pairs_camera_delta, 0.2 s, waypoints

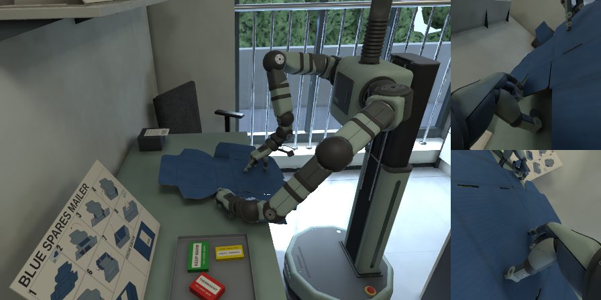R 126 88 1246, -19 87 45, -91 1 -41, 58, tips 13 -7 103, 13 91 103, 5 37 62, -9 34 55. L -7 199 1040, -26 58 77, 51 76 -40, 31, tips 13 -9 91, 13 -69 92, 5 -37 63, -8 -34 56. Base. Camera 693, -2 -88 -48

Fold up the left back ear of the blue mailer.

R: position x=-2 y=+2 z=+0 rotation rx=+0.0 ry=+0.9 rz=-1.6 grip=-2 thumb thumb_x=+0 thumb_y=+1 thumb_z=+0 index index_x=+0 index_y=-1 index_z=+0 middle middle_x=+0 middle_y=+0 middle_z=+0 ring ring_x=+0 ring_y=+0 ring_z=+1 | L: position x=+0 y=-5 z=+6 rotation rx=+3.0 ry=-1.0 rz=+1.6 grip=+1 thumb thumb_x=+0 thumb_y=+0 thumb_z=+0 index index_x=+0 index_y=+0 index_z=+0 middle middle_x=+1 middle_y=+0 middle_z=+0 ring ring_x=+0 ring_y=+0 ring_z=+0
